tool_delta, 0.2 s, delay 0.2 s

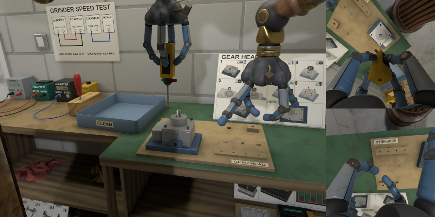R 282 267 647, 0 100 0, -43 0 90, 19, tips 0 -19 163, 146 0 157, 0 19 163, -146 0 157. L 10 102 759, -1 100 0, -26 0 -97, 36, tips 0 27 178, 27 0 178, 0 -28 178, -28 0 178. Base. Camera 1251, -1 33 94, 100 4 0

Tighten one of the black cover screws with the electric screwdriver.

R500501500500500500499t500500500i500500500m500500500r500500500 L511506498500501500485t500481490i471500483m500528484r529500483 B500500500
